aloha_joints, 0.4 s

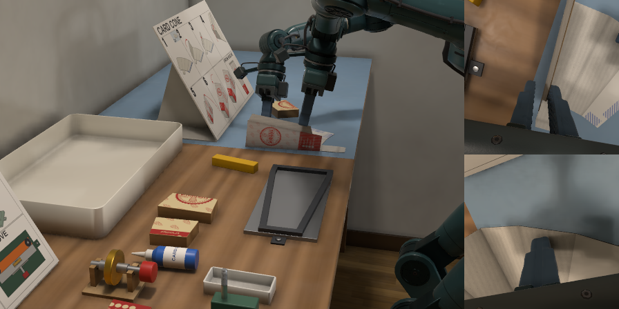R joints 79 24 -93 67 -76 64 -145, 556 -54 795, -2 42 -91, 6 -90 -42, 0. L joints 109 18 -117 105 92 -67 94, 441 47 863, 18 4 -98, 17 -99 0, 17. Torso joints 319. Base. Camera 196 1377 1317, 27 -89 -37, -95 -30 1
[1.903, 0.318, -2.035, 1.837, 1.601, -1.167, 1.643, 0.16, 1.383, 0.411, -1.615, 1.177, -1.330, 1.119, -2.532, 0.00, 0.319, 0.000, 0.000, 0.000]

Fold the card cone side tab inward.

[1.885, 0.320, -2.047, 1.833, 1.580, -1.156, 1.653, 0.16, 1.378, 0.407, -1.617, 1.172, -1.331, 1.119, -2.534, 0.00, 0.318, 0.000, 0.000, 0.000]
